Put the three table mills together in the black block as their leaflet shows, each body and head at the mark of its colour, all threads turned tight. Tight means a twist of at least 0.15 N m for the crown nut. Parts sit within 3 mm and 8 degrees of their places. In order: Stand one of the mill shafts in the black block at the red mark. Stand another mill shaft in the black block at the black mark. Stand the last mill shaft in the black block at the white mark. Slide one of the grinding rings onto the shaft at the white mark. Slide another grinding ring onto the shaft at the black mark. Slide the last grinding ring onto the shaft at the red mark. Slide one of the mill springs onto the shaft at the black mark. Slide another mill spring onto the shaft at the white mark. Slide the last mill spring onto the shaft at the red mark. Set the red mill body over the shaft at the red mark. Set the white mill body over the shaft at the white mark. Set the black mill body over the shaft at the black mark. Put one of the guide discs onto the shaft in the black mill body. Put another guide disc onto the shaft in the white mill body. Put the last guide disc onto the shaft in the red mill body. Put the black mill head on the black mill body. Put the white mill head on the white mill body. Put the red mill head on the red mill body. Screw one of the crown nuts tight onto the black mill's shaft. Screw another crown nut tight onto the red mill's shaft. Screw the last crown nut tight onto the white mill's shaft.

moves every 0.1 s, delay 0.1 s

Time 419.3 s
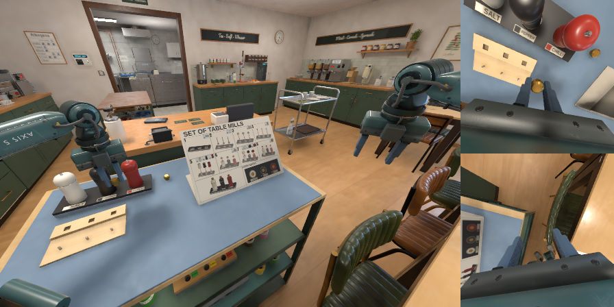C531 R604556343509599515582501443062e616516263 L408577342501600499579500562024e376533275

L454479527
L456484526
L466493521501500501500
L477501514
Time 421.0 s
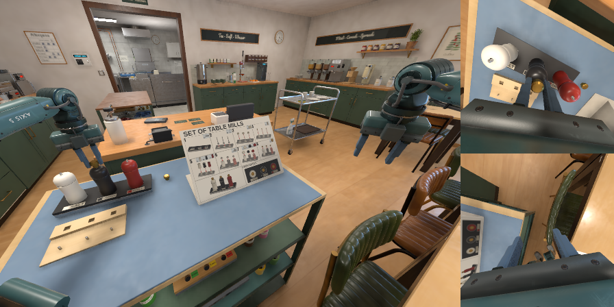C531 R604556343509599515582501443062e616516263 L383573358500600500579500562024e381528284

hold
L500500500
L500501500500504500500
L500501500500522500500
L500502500501542500500
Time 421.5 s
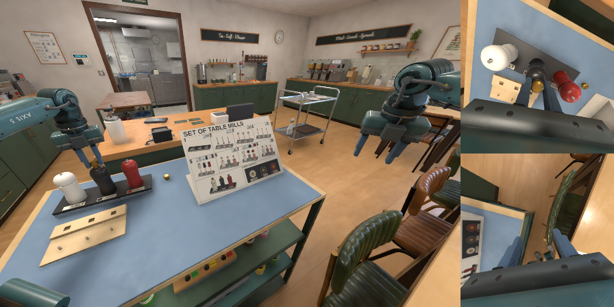C531 R604556344509599515582501443062e616516263 L383574359500600500580500560024e381529284

L500502500501552500500
L500502500501553500500e500497501
L500502501501553500500
L500502500501554500500
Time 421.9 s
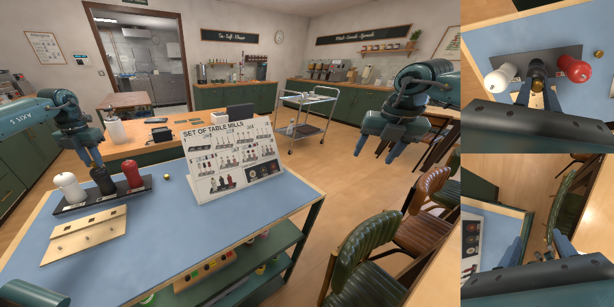C531 R604556344509599515582501443062e616516264 L383574359500600500600500496024e381528284

L500502500501554501500
L500502500501554501500
L499502500500554500500
L499502500500554500500
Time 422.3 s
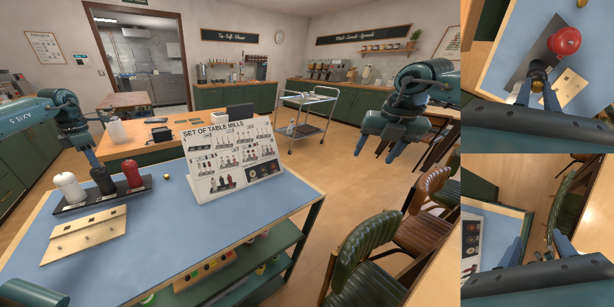C531 R604556344509599515582501443062e616516264 L383574359500600500568500426024e381529284

L499502500501554501500
L500502500501554501500e499498498
L499501501501553501500
L499501501501553500500
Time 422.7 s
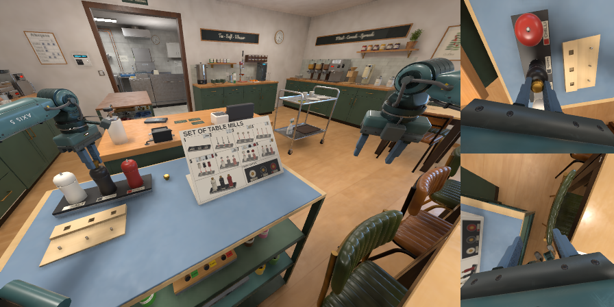C531 R604556344509599515582501443062e616516264 L383574358500600500495500400024e381529284

L499501501501554500500
L500501501501554500500
L500501501502554500500
L500501501502550500500
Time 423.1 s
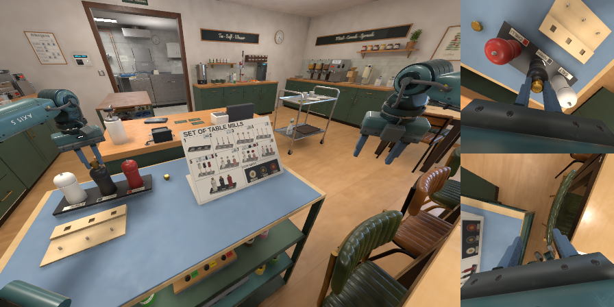C531 R604556344509599515582501443062e616516263 L383574358500600499426499433024e381530284

L500501501501532500500
hold
L500501500500502499500
hold
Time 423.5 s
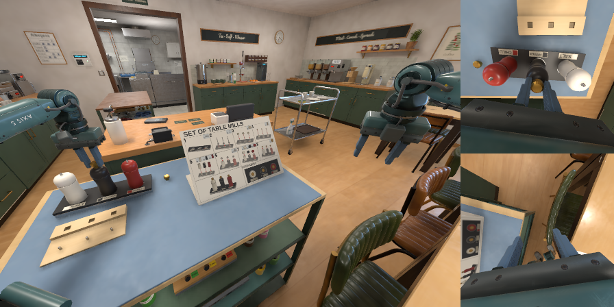C531 R604556344509599515582501443062e616516263 L383574358500600500403500475024e381530284

hold
L501502500500500500510
hold
L500501501
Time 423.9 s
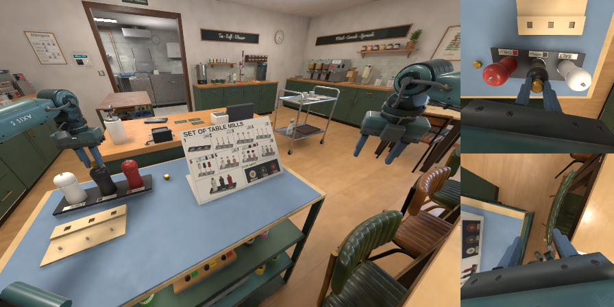C531 R604556344509599515582501443062e616516263 L383574358500600500403500475026e381530284

hold
L500499500500496500500
L500500500500477500500e500497499
L500500500500456499500
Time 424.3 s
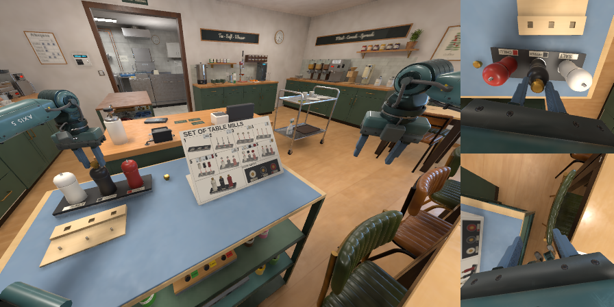C531 R604556343509599515582501443062e616516263 L383574358500600500404500473034e381530284

L500500500500446499500
L500500500499444500500
L500500500499444500500
L500500500500444500500e500497499
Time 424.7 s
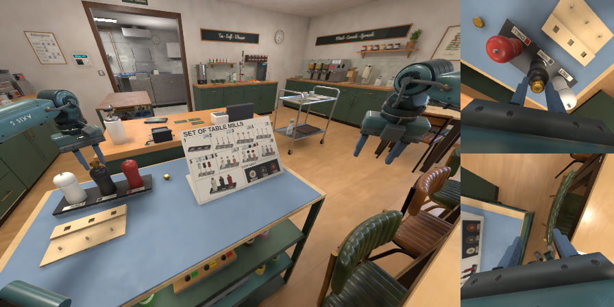C531 R604556343509599515582501443062e616516263 L383574358500600500445500417034e381530284

L500500500500444499500
L500499500500443499500
L500500500499443500500
L500500500499444500500
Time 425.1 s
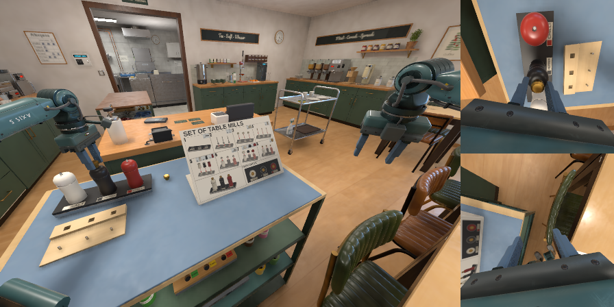C531 R604556343509599515582501443062e616516263 L383574359500600500524500403034e381529284

L500500500500444499500
L500500500500444499500
L500500500499444500500e501497501
L500500500499444500500
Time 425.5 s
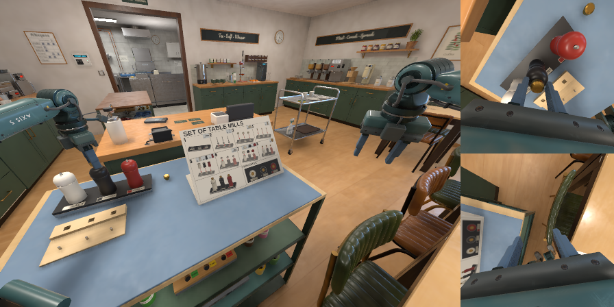C531 R604556344509599515582501443062e616516263 L383574358500600500588500452034e381529284

L501500500500444500500
L500501500500444500500
L500500500499444499500
L500500500499443499500e501497501
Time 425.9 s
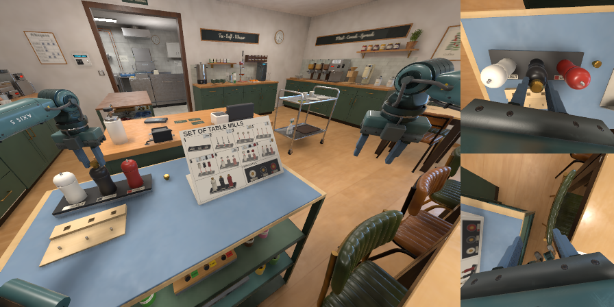C531 R604556344509599515582501443062e616516263 L383574359500600500595500531034e381529284

L500500500499443500500
L500499500500444500500
L500500500500444500500
L500500500499447500500
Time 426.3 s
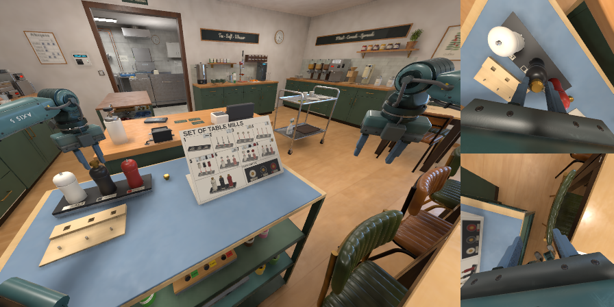C531 R604556343509599515582501443062e616516263 L383574359500600500541500591034e381528284

L500500500499466500500
hold
hold
L500500500500500500466
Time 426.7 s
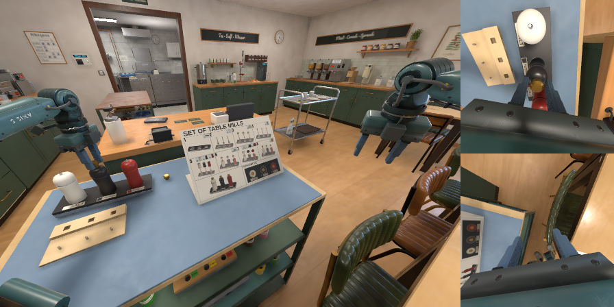C531 R604556343509599515582501443062e616516263 L383574359500600500491500600034e381528284

hold
hold
hold
hold
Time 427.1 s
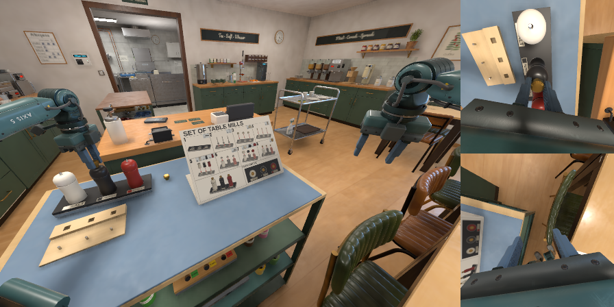C531 R604556343509599515582501443062e616516263 L383574359500600500491500600024e381528284

hold
L500500500500504500500
L500500500500523500500
L500500500501544500500e499497498
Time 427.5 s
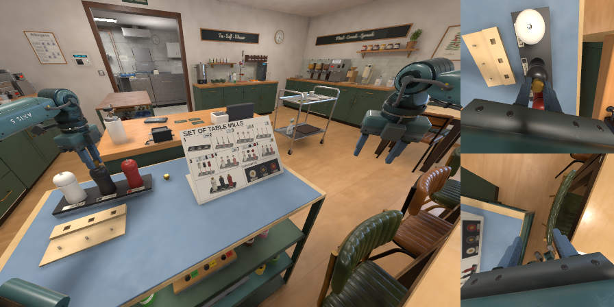C531 R604556343509599515582501443062e616516263 L383574359500600500497500600024e381528284

L500500500501554500500
L500500501501556500500
L500500501501556500500
L500500501501556500500
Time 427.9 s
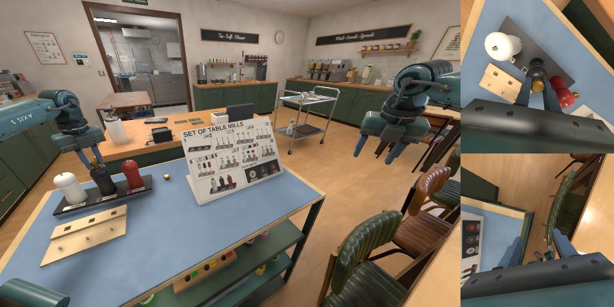C531 R604556344509599515582501443062e616516263 L383574358500600499568501573024e381529284

L500500501502557500500
L500500501502557500500
L501501500501556500500e500497500
L500501500501556500500
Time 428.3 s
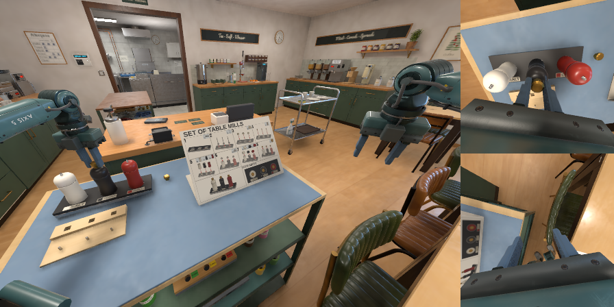C531 R605556343509599515582501443062e616516263 L383574359500600500600500499024e381529284

L500500500501556500500
L500500500501557500500
L500500501501557501500
L500500501501556501500
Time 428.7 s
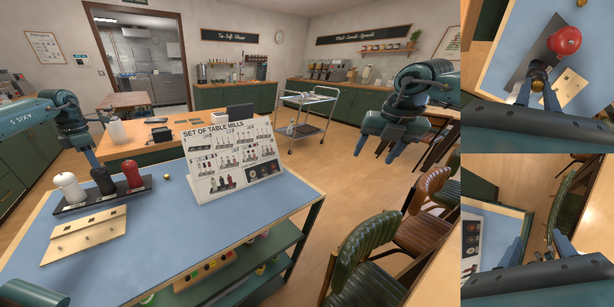C531 R604556344509599515582501443062e616516263 L383574358500600500567500426024e381529284

L500500501501556500500
L500500501501556500500
L500500501502557500500e499499498
L500501501502557501500
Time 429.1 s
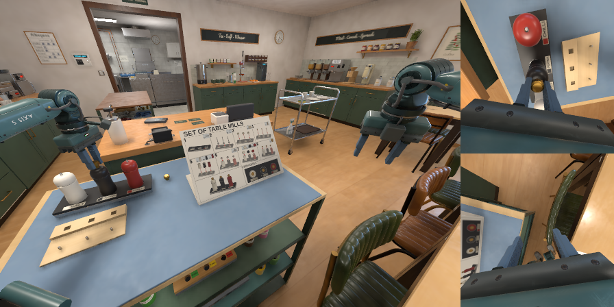C531 R604556344509599515582501443062e616516263 L383574358500600499491499400024e381530284

L500501501502557500500
L500501501501556500500
L500500501501556500500
L500500501501553500500e500497499
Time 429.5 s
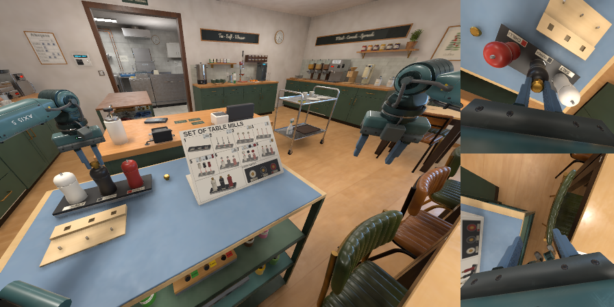C531 R604556344509599515582501443062e616516263 L383574358500600499420499439024e381530284

L500500500501533500500
L500500500501512500500
hold
hold
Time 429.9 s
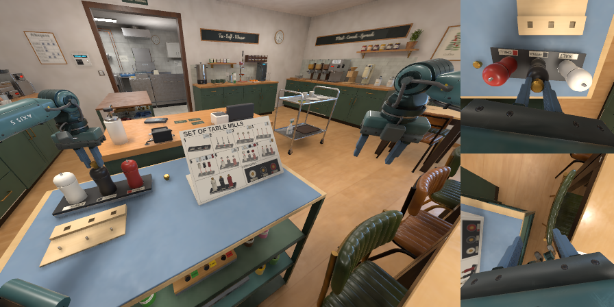C531 R604556343509599515582501443062e616516263 L383574358500600500403500475024e381529284

L500500501500500500510
hold
hold
hold
L500500499500496500500
